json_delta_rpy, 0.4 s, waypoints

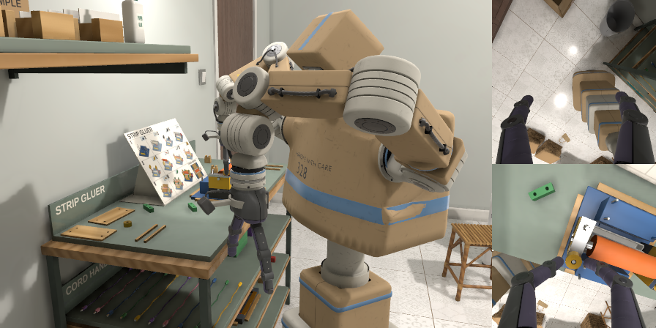R 93 -600 946, -1 0 -100, -41 -91 0, 31, tips 0 -24 146, 0 24 146. L 391 219 995, 0 0 -100, 0 -100 0, 126, tips 0 75 146, 0 -74 147. Base. Camera 689 853 1354, -41 -88 -24, -91 42 -1

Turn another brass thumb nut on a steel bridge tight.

{"right": {"position": {"x": 0.3, "y": 0.1, "z": -1.0}, "rotation": {"roll": 0.0, "pitch": 0.0, "yaw": 12.4}, "grip": 0.06, "thumb": {"thumb_x": 0.0, "thumb_y": 13.7, "thumb_z": -3.8}, "index": {"index_x": 0.0, "index_y": -17.0, "index_z": -5.0}}, "left": {"position": {"x": 0.0, "y": 0.1, "z": -0.1}}, "base": {"forward": 0.1, "left": 0.0, "turn_left": 0.0}}
